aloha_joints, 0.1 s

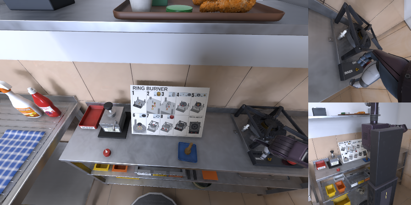R joints 79 88 -116 107 32 -60 96, 358 -496 114, -12 -9 -99, 64 -77 -1, 50, tips 13 8 104, 20 71 105, 6 70 105, -8 34 56, -18 33 50. Torso joints 808. Base. Camera 129 0 678, 67 4 -74, 5 -100 0
[1.378, 1.534, -2.031, 1.871, 0.564, -1.048, 1.681, 0.62, 0.013, 0.008, 0.104, 0.020, 0.071, 0.105, 0.006, 0.070, 0.105, -0.008, 0.034, 0.056, -0.018, 0.033, 0.050, 0.808, 0.000, 0.000, 0.000]

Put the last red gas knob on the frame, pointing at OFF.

[1.336, 1.519, -2.026, 2.040, 0.459, -1.084, 1.772, 0.64, 0.013, 0.007, 0.104, 0.020, 0.071, 0.105, 0.006, 0.071, 0.105, -0.008, 0.034, 0.055, -0.018, 0.032, 0.050, 0.808, 0.000, 0.000, 0.000]
